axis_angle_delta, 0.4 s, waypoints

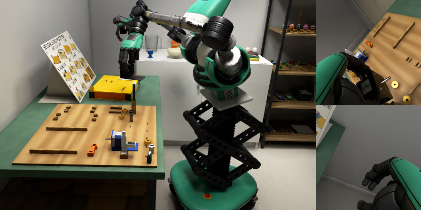R 482 -419 1053, 0 0 -100, 92 -39 0, 26, tips 15 26 124, 24 68 125, 7 67 125, -10 40 66, -22 39 59. L 543 256 1060, 0 1 -100, -51 -86 -1, 36, tips 15 -22 124, 23 -73 125, 6 -73 125, -10 -43 56, -22 -42 51. Base. Camera 684 1410 1378, -21 -90 -38, -98 21 3

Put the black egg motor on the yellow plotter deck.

right position: 0.0 0.0 0.1; thumb: 0.0 0.0 0.0; ring: 0.0 0.0 0.0; little: 0.0 0.0 0.0
left position: -0.4 -9.9 -0.1; rotation: -0.02 -0.01 -1.00 27.1; gripper: 2.1; thumb: 0.3 -3.4 -1.2; index: -0.2 1.9 -0.5; middle: -0.1 1.7 -0.6; ring: 0.0 0.0 0.0; little: 0.0 0.0 0.0
